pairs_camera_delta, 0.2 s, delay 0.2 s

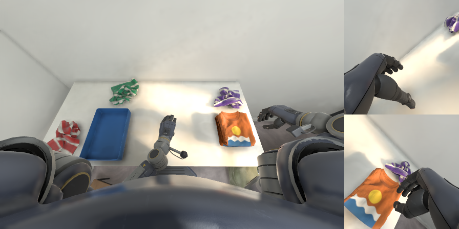R 405 37 509, 0 47 88, -17 -87 46, 18, tips 15 30 124, 21 63 125, 4 63 125, -13 64 122, -28 66 109. L 2 72 663, 11 1 99, -20 98 2, 76, tips 15 -2 126, 21 -92 126, 4 -95 125, -13 -96 122, -28 -97 106. Base. Head 0 62. Camera 730, 0 -47 -88

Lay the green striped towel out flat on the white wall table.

R: position x=+0 y=+0 z=+0 rotation rx=+0.0 ry=-0.1 rz=+0.0 grip=+1 thumb thumb_x=+0 thumb_y=+0 thumb_z=+0 index index_x=+0 index_y=+1 index_z=+0 middle middle_x=+0 middle_y=+1 middle_z=+0 ring ring_x=+0 ring_y=+0 ring_z=+0 little little_x=+0 little_y=+0 little_z=+0 | L: position x=-60 y=-47 z=-16 rotation rx=-5.6 ry=-3.4 rz=-4.4 grip=-12 thumb thumb_x=+0 thumb_y=-5 thumb_z=-2 index index_x=+0 index_y=+7 index_z=-1 middle middle_x=+0 middle_y=+9 middle_z=+0 ring ring_x=+0 ring_y=+8 ring_z=+0 little little_x=+1 little_y=+8 little_z=+3 | base forward=+0 left=+0 turn_left=+0.0
